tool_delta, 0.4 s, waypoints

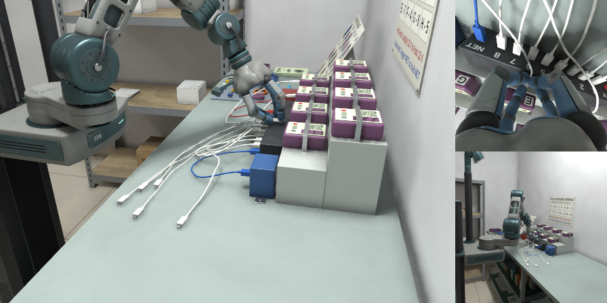R 117 384 1010, 49 85 -17, 58 -17 80, 22, tips 0 -16 154, 5 0 151, 0 25 158, -27 0 160. Base. Camera 1276, 0 44 90, 100 1 0

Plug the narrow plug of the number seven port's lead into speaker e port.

R500500500500500500502t500496500i508500502m500500500r502500498 B500500500
